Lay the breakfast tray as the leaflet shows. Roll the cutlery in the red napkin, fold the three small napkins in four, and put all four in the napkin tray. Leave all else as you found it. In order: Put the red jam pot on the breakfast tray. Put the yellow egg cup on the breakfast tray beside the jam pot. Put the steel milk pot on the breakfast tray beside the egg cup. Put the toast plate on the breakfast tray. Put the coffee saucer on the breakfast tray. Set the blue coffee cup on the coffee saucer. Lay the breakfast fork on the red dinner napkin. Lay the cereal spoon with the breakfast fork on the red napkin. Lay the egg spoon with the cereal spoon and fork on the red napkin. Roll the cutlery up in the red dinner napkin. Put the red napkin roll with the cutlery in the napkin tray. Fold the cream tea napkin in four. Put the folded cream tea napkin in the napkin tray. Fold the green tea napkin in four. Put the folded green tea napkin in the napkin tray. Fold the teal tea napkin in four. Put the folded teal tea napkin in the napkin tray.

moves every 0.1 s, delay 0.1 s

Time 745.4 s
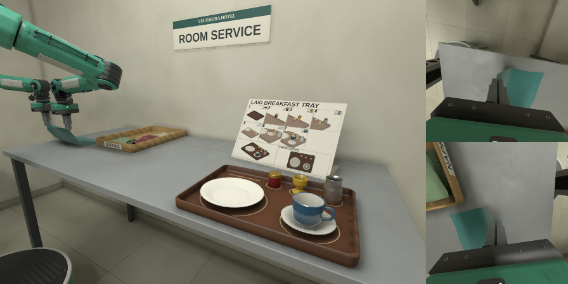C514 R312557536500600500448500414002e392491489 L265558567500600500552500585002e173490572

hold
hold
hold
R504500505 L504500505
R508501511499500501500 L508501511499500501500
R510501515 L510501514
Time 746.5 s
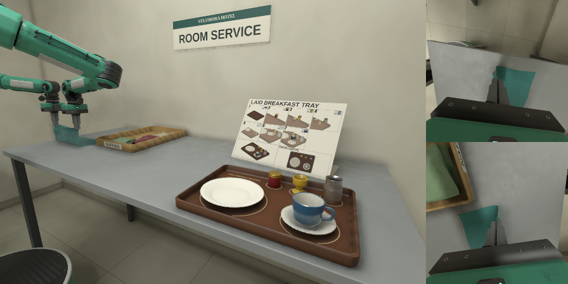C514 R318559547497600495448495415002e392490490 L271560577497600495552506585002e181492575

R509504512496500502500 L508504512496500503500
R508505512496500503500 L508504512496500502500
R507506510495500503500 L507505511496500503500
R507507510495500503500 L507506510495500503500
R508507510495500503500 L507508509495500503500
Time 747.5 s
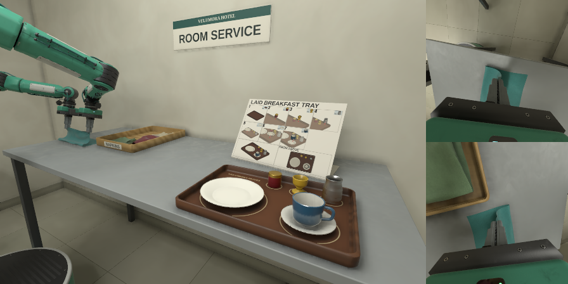C514 R326567559486597478450474417002e385492495 L279567589487597478550526583002e197495578

R506508508496500502500 L505509507496500503500
R506509507496500502500 L505509508496500503500
R506509507496500503500 L505508508496500502500
R506509507496500503500 L505508507496500502500
R505508507496500502500 L505508507497500503500
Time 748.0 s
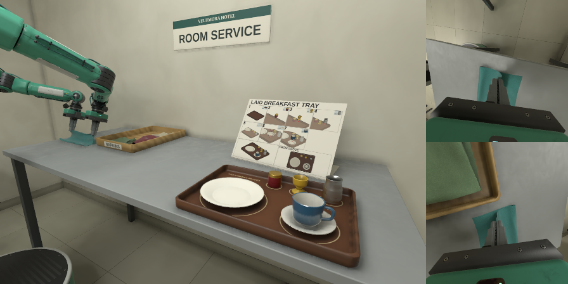C514 R329572564482594471451466420002e379495498 L281573593483594470549534580002e205498579

R505508506497500501500 L504508506497500503500
R505507506497500501500 L505507505497500502500
R505506505498500501500 L504506505
R504506505498500501500 L504505506499500501500
R504506505 L503506506498500501500
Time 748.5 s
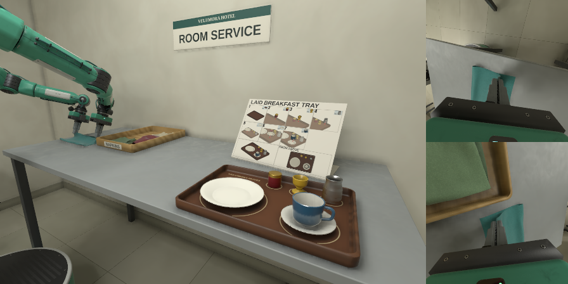C514 R331576568479592466452460422002e372496502 L284577597480592466547540579002e213499579

R504506506499500501500 L504506505498500501500
R505505506498500501500 L504506505499500501500
R505505505498500501500 L504505505499500501500
R504505504499500501500 L503504505499500501500
L502502503499500501500
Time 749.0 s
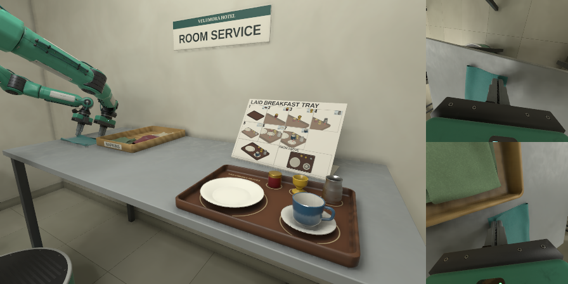C514 R333580571477590463453457423002e366497506 L285580601478590463547543577002e219500578

R501500499
hold
hold
R501498499499500500513 L500499499500500500513
hold
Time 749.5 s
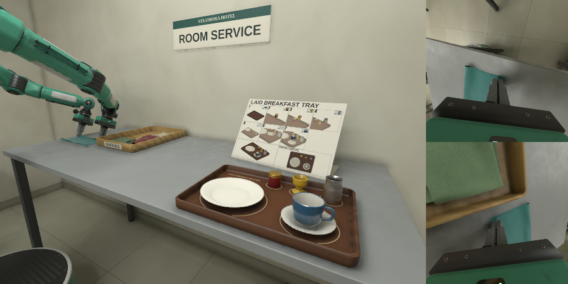C514 R333580571477590463453457423002e365497506 L286581601478590463547544577002e220500578

R500499498
hold
L500498498
hold
hold
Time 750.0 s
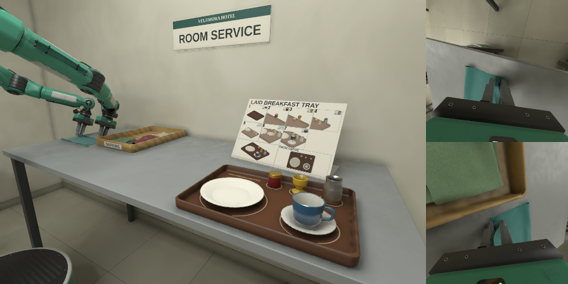C514 R333580571477590462453456423015e365497506 L286581601478590462547544577015e220500578

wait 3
R502494501 L502495501
R503490503 L503491504
R504489504 L504489505
R503490504501500500500 L503489504
R502489502502499499500 L502489503502501499500
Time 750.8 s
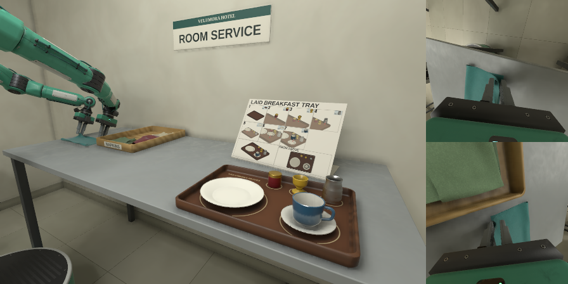C514 R335577573477590463453456423015e365494507 L287578603478590462547544577015e222499579

R501487500504498498503 L502488502503501498503
R500487499505498497500 L501488501505501497500
R499487498506498497500 L502488500506501497505
R498487497506497497500 L501488500506502497500
R498487497506497497503 L501488501505502497506
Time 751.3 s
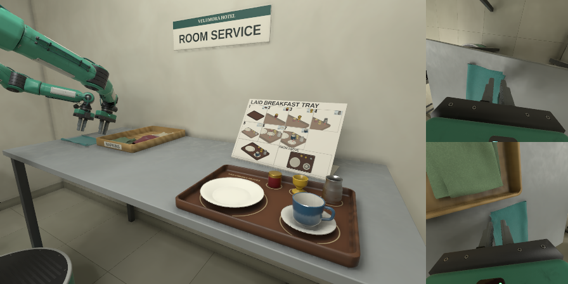C514 R335571574483594469454465419018e373491505 L288572604481593470550536579015e216496581

R498487498505497497500 L501488500505502496500
R499488497505497497500 L501489500506501496500
R499489497505498498500 L501490500505501497500
R499492497504499499500 L501492500503501498500
R499495498502499499500 L501495499502501499500
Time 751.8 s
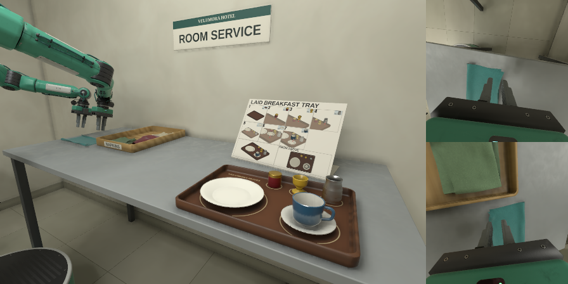C514 R334565573489597478456475414021e378488502 L288567605486597479554525580021e211494582

R500498499
hold
hold
R498498496501497500503 L500498499500503499500
R496498494502494500500 L500498499501506499503
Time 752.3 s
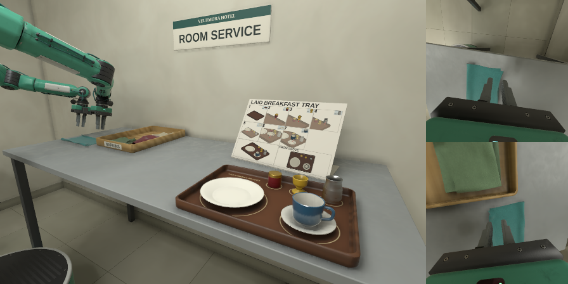C514 R333565573490597479457476413021e379488502 L288566605487597480555524580021e210493582

R494498492503491500500 L500497499502510498500
R492498491503488501500 L500497499502512497500
R489498489503485501500 L500497500502515497500
R487498487504484500503 L501497501502517496503
R487498487505483500500 L501496501502518496500
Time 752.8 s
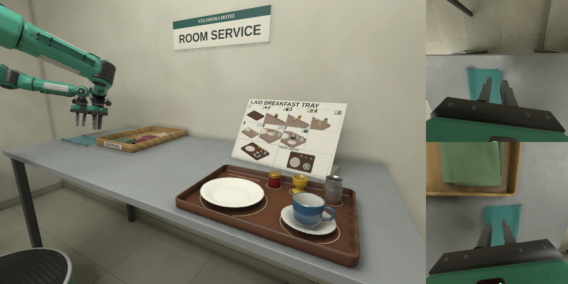C514 R329564569493598482476481405027e381487501 L288565606487598485572519567027e209492582

R488497487505483500500 L501496500502517496500
R487497487504483500500 L501496500502517496500
R486497487504483500503 L501496500503517496503
R487498487504483501500 L500496500503517496500
R487498487505483501500 L501497500502517496500
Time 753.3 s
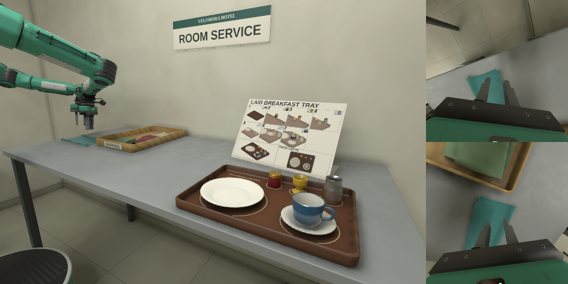C514 R322563563498599489507489401030e383486500 L289564607491599493590511542030e206490583

R487498488505483500500 L501496500502518496500
R488497488504484500503 L501496500502517496503
R488497489504485500500 L501497500502516496500
R490498490503487500500 L501497499502514497500
R492498491503489500500 L501497499502511497500
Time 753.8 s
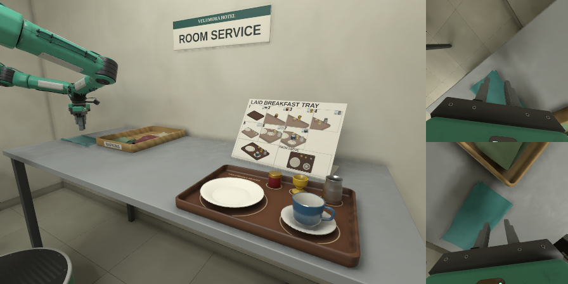C514 R315562558500600497536497407033e384485500 L289563607497600498599503512033e202489583

R493498493502491501500 L501497499501509498500
R494498494502493501500 L500498499501507498500
R495499496501495500500 L501498499501506499500
R490500501501494499500 L500499499500506500500
R483500507502493498500 L501500498499508500500
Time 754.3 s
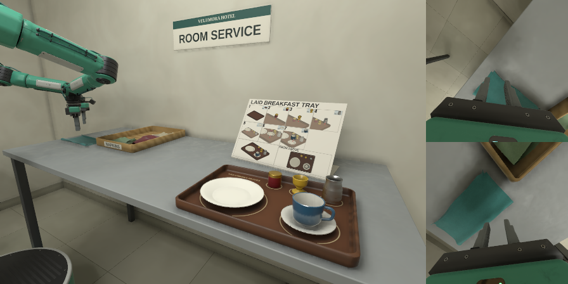C514 R311562556500600500549500413033e383485500 L289562607500600500600500496033e201488583

R474501513503490498500 L500501497499511500500
R467501517503486497503 L500501496499513500503
R460502520503483497500 L500501496499516500500
R457502521504483496500 L500501497498517500500
R458502520504484496500 L500501496498517501500
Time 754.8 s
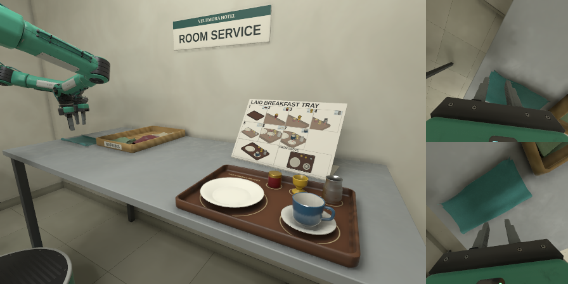C514 R295563564504600505567501426036e366484512 L289563606500600498597500474036e202488583

R462501519504485497500 L501501496499516501500
R469500516503487498500 L501501496499513500500
R474500513503489498500 L501501497499510500500
R480500509503492498500 L500500497499508500500
R486500506502494499500 L500500498500506500500
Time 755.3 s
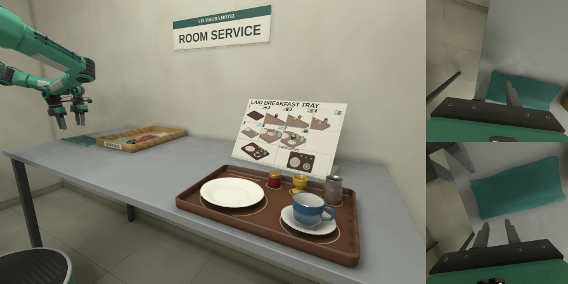C514 R278564574508599512583500444036e348483518 L289564605498600495588500452036e203488583

R493500502
L501499498
R500499499
hold
R500500499 L499500499
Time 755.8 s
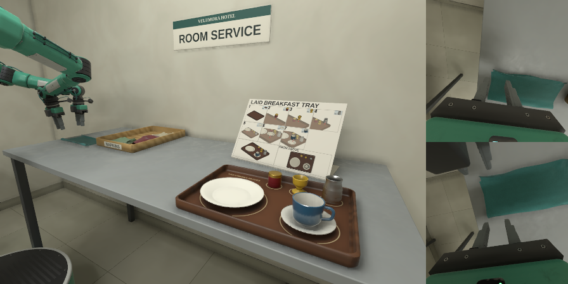C514 R275565575508599513585500448036e346483519 L289565605498600495586500448036e203487583

R499505501500499499500 L498506497
R498512504 L497512495499500499500
R497516506500500499500 L496516494
R497518506500500499500 L496518494499500498500
R496517506499499499500 L496519493499500498500
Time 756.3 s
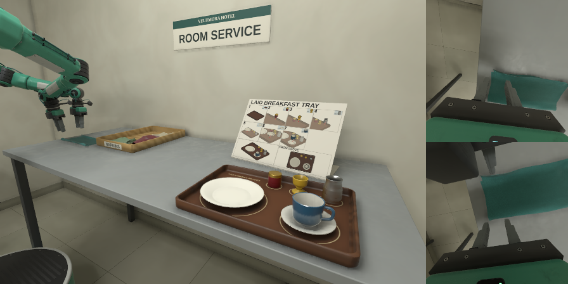C514 R274570578509599513585499448036e341486519 L288570604499600494586498448036e202490582

R497517506499500498500 L496518494499500498500
R497514504 L497515495
R498512502 L498512496500500499500
R500508501 L500508497e503501500
R500506500 L500507497
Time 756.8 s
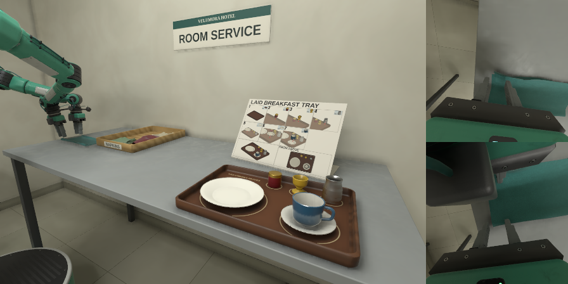C514 R272578581511599511586496448036e333490518 L286579602501600493585495448036e201493580

R500505499 L500505498
R500504499 L500506498
L500506499
L501506499
R501499498 L501503499
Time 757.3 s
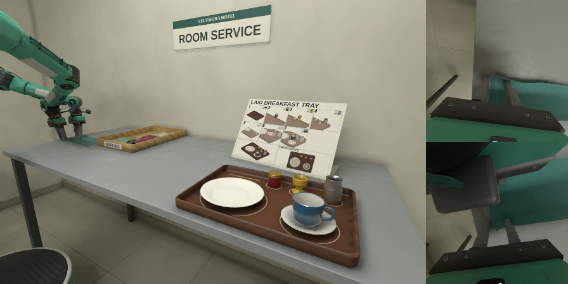C514 R272581581511599512586497448036e332491518 L286583602501600493586495448036e202494580

hold
hold
hold
R500499499
R500499499500499500493 L501502499499500499494
R501499498 L502502498
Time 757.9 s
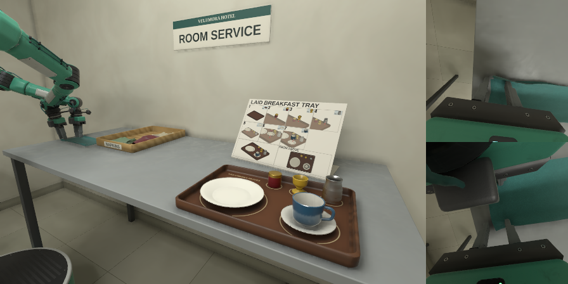C514 R272581581511599512586497448036e332491518 L286583602501600493586496449034e202494580

R503499498500500500488 L503502497500501499492
R504499498 L504502496
R504499497500500500482 L506502495500501499494
R503499497 L506502495499500499500
R503499497500500500493 L504502496499500499493
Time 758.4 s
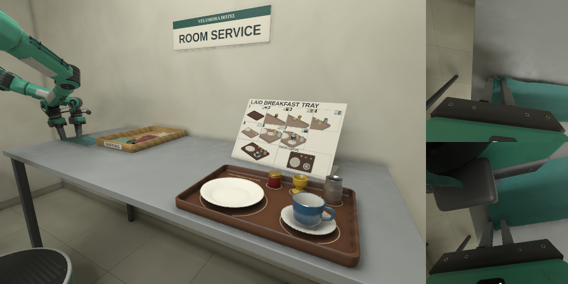C514 R273581580511599512586496449018e334491518 L287583601501600493585496448017e203495580

R503499497 L504502496
R503499497500500500497 L503502496500500500497
R503499498 L503502496
R503499498500500500495 L502503496500500501495
R503499497 L502503496
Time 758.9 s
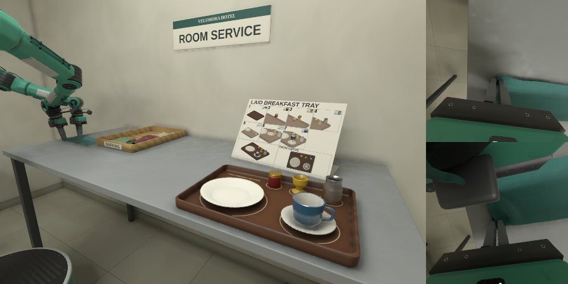C514 R275581579511599512586496449001e336491517 L289583600502600493586495448002e204495580

R503500497 L502503496
L502503497
hold
hold
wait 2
R501496498 L501499497
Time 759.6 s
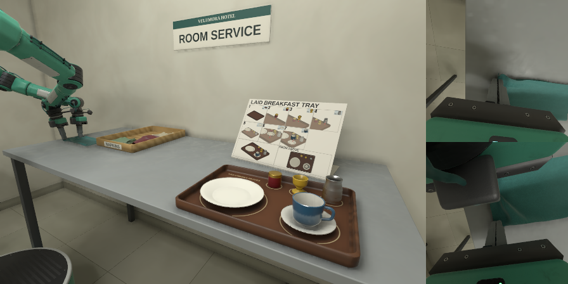C514 R275581579511599511586496449000e337491517 L290583600501600493586495449002e205495580

R502493498 L502495497
R503491498 L502492498
R502491497 L502489499
R501490497 L501489498
R501491498 L502489498
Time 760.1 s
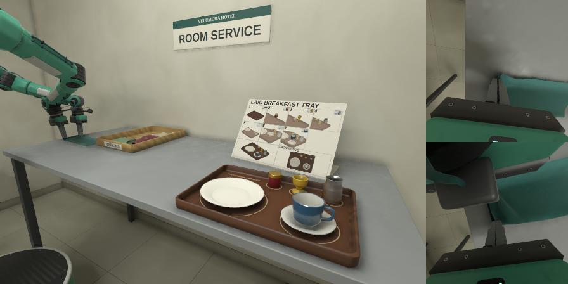C514 R276577578511599511586496449000e339489518 L290579599501600493586495448002e204494581

R502491498 L502490498
R502492498 L502491499
L501494499
hold
hold
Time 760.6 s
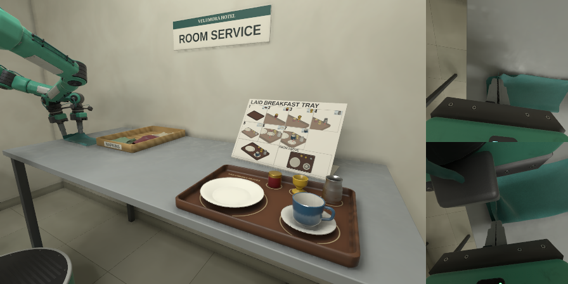C514 R277574578511599511586496449000e341487518 L291576599501600493586495448002e204493581

R501499498501500500535
hold
R501499499500500500500
hold
hold
hold
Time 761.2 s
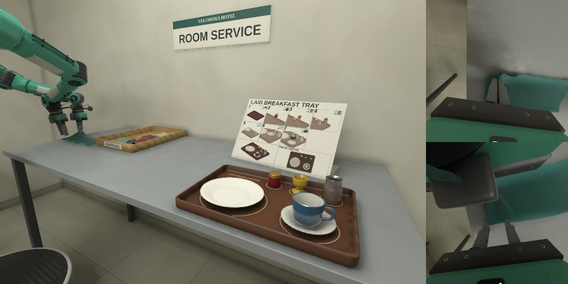C514 R277574578511599512586496449035e341487518 L291576599501600493586495448002e204493581

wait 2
R500498498e500504499 L501498498
Re501506500 Le500503501
Re502506501 L500498499e499505502
Re502506502 Le498507502
R500498499e503507502 Le498509502
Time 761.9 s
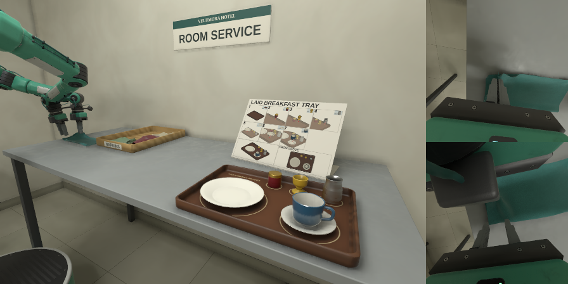C514 R277574578511599512586497449035e342490519 L291576599501600493586495448002e203495582

R500498499e503509502 Le498510502
Re504509503 Le498511503
Re504510503 Le498512503
Re504510503 Le498513503
Re504510503 Le498513503
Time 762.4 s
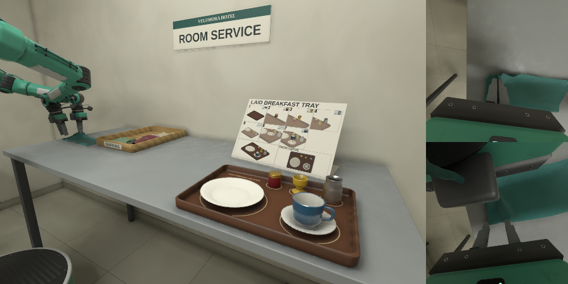C514 R277574578511599512586496449035e345494520 L291576599501600493586495448002e201500583

Re504511503 Le498514503
Re503512502 Le498514503
Re503511502 Le499513503
Re502511502 Le499513503
Re502510502 Le499512502
